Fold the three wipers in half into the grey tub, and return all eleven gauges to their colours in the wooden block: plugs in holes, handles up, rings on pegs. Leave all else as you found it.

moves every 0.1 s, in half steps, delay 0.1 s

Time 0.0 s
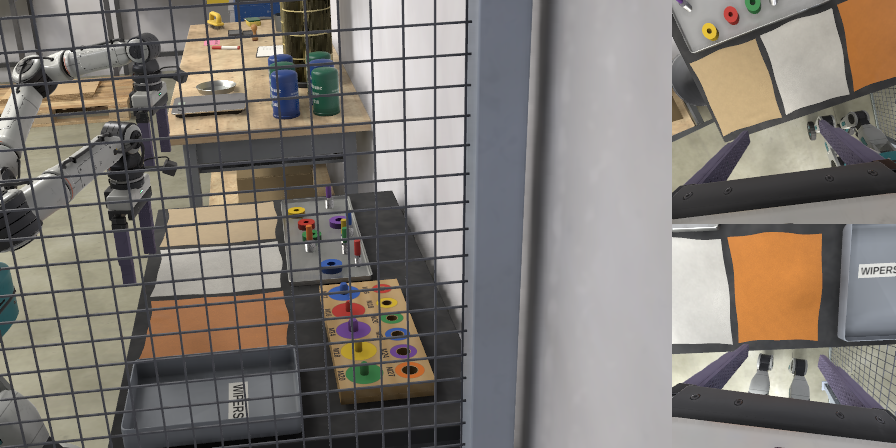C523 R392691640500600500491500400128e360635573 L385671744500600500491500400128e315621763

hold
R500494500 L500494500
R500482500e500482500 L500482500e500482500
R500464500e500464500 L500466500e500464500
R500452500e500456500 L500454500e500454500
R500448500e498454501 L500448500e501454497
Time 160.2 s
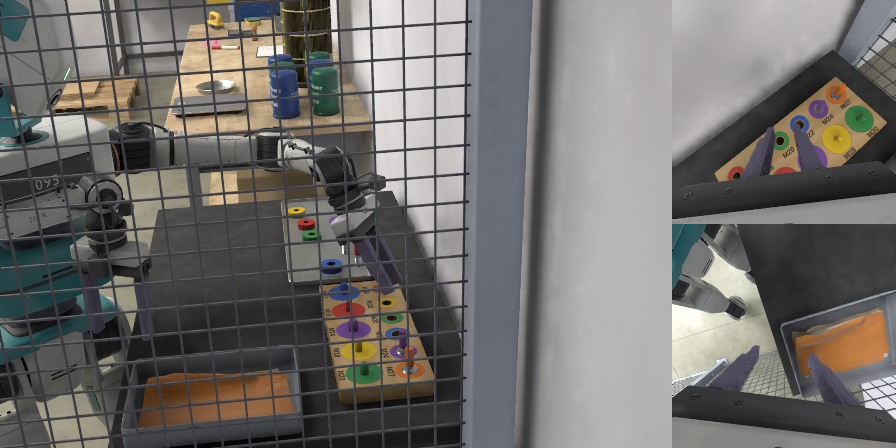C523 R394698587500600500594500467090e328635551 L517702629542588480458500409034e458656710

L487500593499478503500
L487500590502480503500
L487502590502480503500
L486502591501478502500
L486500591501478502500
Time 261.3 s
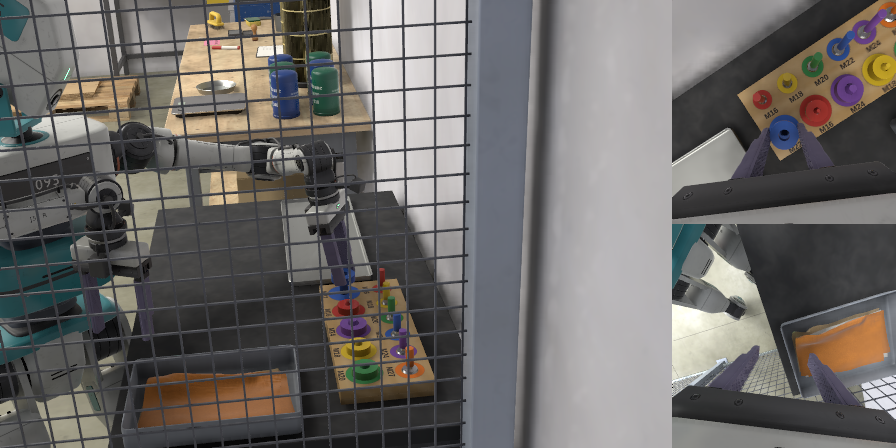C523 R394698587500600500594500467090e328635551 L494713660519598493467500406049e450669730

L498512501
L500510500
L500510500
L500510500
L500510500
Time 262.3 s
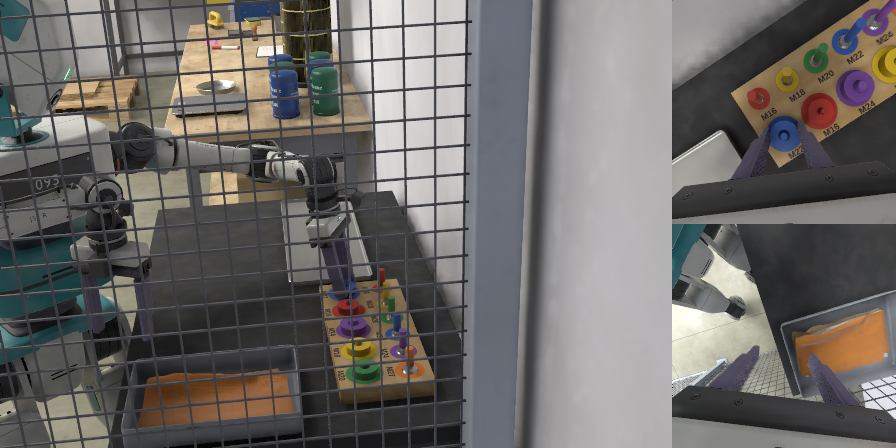C523 R394698587500600500594500467090e328635551 L494720660519598493467500406049e449671731

hold
hold
L500500500500500500512
hold
hold
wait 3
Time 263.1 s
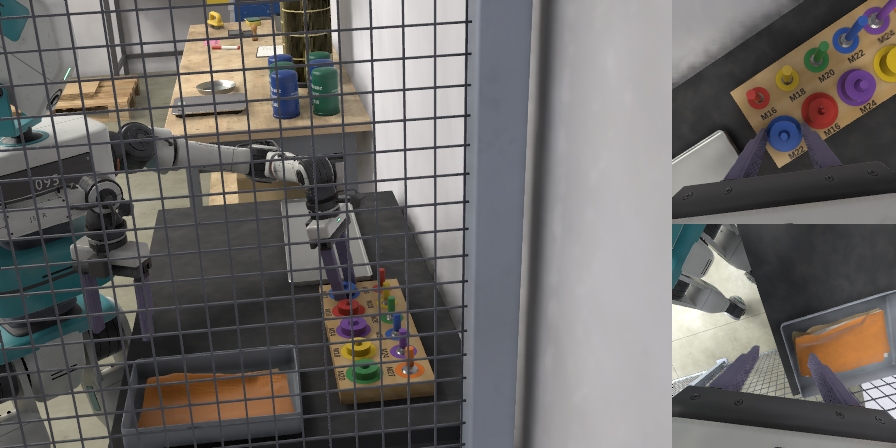C523 R394698587500600500594500467090e328635551 L494720660519598493467500406061e449671731

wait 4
L500492500
L500484500
L500472500
L500460500
L499448503
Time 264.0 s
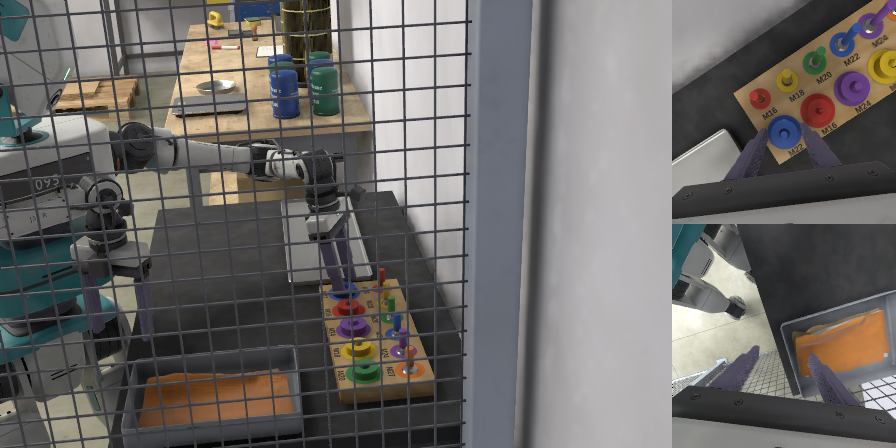C523 R394698587500600500594500467090e328635551 L494714660519598493467500406061e450670730

L494440509500498500509
L480436525500494500500e501468516
L471438543500490500524e494452538
L460450560500488500500e478440565
L452466570501488502514e462414585
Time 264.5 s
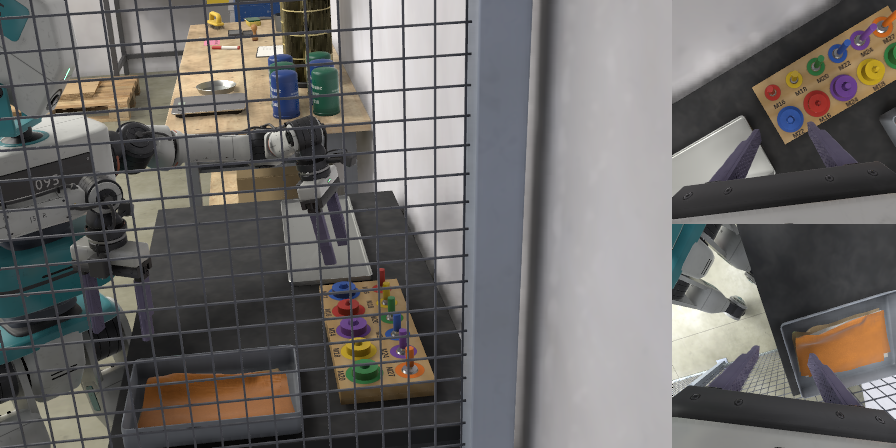C523 R394698587500600500594500467090e328635551 L489699667520598494472500404085e449663734

L449478572501486502500
L447482573501486502512
L450486569500488500500
L454488564498488501509
L459488558499490503500
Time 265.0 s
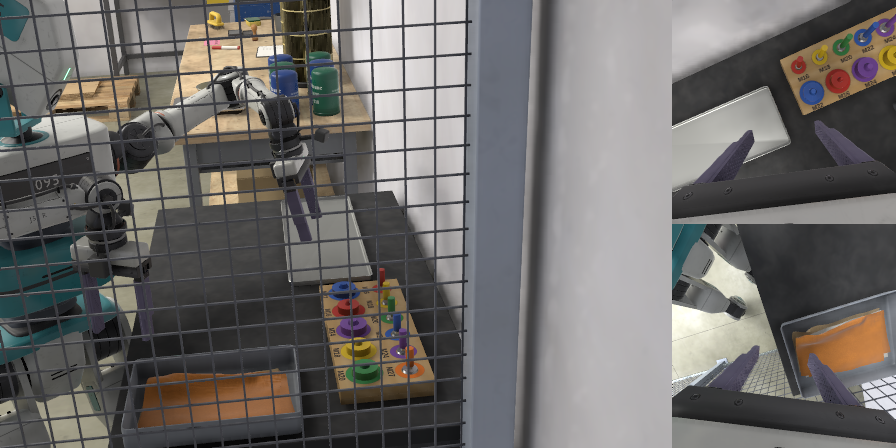C523 R394698587500600500594500467090e328635551 L475694687522598497484501401120e432631756

L464490550499492503507
L469492544501492502500
L473492539501494502500
L478494531501496502500
L483496525500496500500
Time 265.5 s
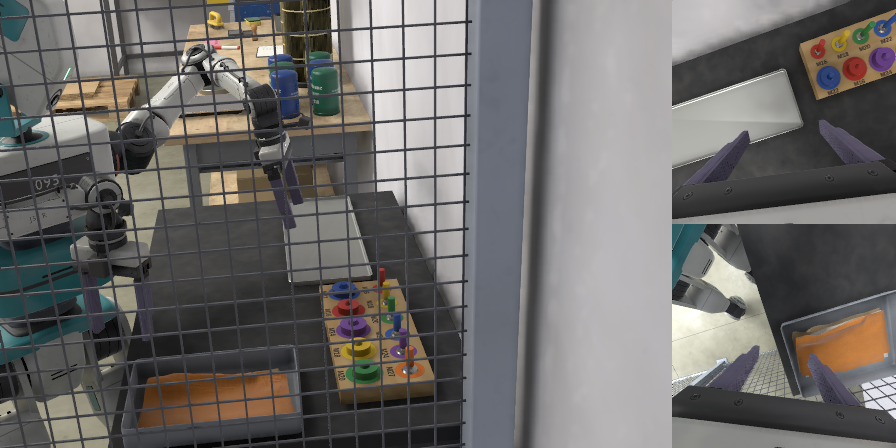C523 R394698587500600500594500467090e328635551 L466691700521598498492500400128e412618765

L488496518
L492498513
hold
hold
L500500500
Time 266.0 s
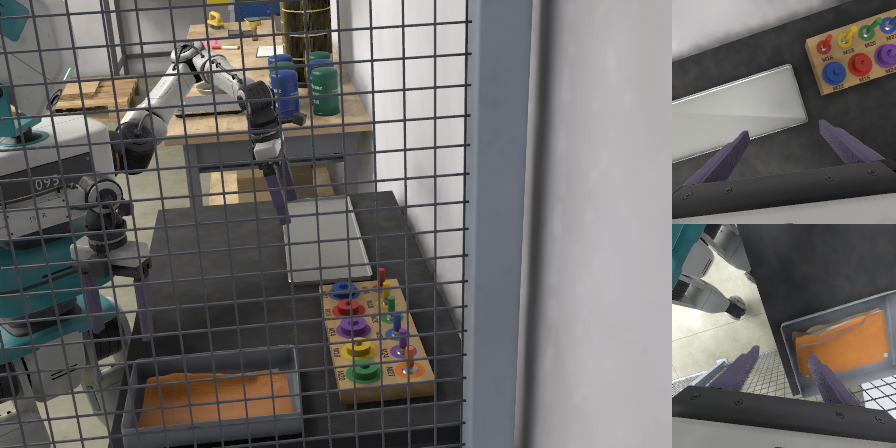C523 R394698587500600500594500467090e328635551 L464690703521598498493500400128e408617766

hold
hold
hold
hold
hold
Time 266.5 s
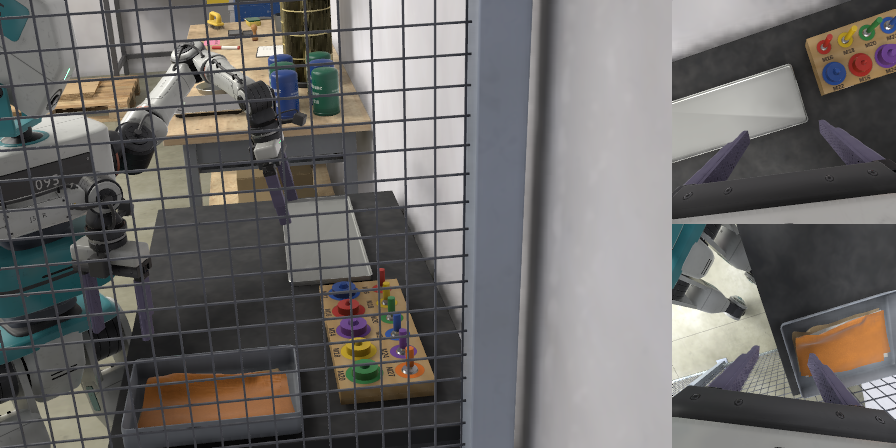C523 R394698587500600500594500467090e328635551 L464690703521598499493500400128e408617766

hold
hold
hold
hold
hold
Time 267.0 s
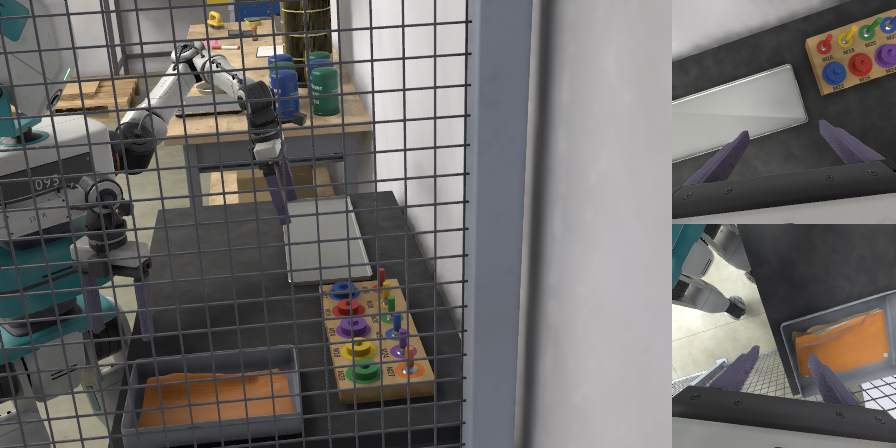C523 R394698587500600500594500467090e328635551 L464690703521598499493500400128e408617766

done
